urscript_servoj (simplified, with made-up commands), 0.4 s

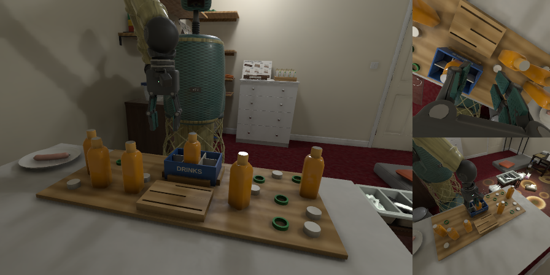R joints 139 8 22 98 -26 -48 35, 771 -97 213, 1 1 -100, -9 -100 -1, 52. Torso joints 558. Camera 1374 -22 373, -95 7 -32, 7 100 3
servoj([2.4347, 0.1344, 0.3763, 1.7034, -0.4559, -0.8384, 0.6153])
rq_move(136)
set_torso([0.558])

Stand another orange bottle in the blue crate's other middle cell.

servoj([2.4097, 0.1928, 0.2848, 1.6414, -0.4404, -0.8561, 0.6573])
